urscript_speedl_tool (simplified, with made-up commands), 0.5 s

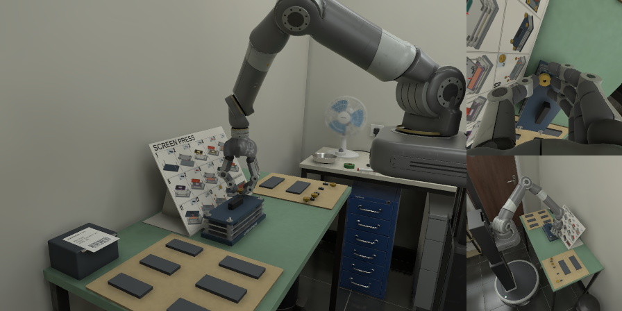R 33 382 1077, 4 100 0, 99 -4 -16, 19, tips 0 -22 176, 30 15 177, 0 21 178, -30 17 177. Base. Camera 481, 0 24 97, 100 -2 0

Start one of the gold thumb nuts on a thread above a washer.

speedl(in_tool([0.004, -0.002, -0.002, -0.01, -0.07, 2.01]), a=5)
rq_move(248)
set_thumb([0.000, 0.000, 0.000])
set_index([0.000, 0.000, 0.000])
set_middle([0.000, 0.000, 0.000])
set_ring([0.000, 0.000, 0.000])
set_base([0.000, 0.000, 0.000])
